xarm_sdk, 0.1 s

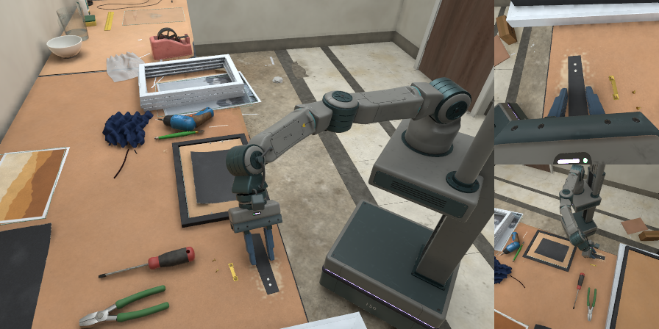R 261 730 16, -46 38 -80, 64 77 0, 33. Camera 25 1135 703, 43 -62 -66, -82 -57 0
arm.set_servo_cartesian([261.0, 730.4, 15.6, 180.0, -36.6, 140.6])
arm.set_gripper_position(252)

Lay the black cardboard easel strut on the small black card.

arm.set_servo_cartesian([262.8, 729.6, 15.9, 180.3, -36.4, 140.4])
arm.set_gripper_position(225)
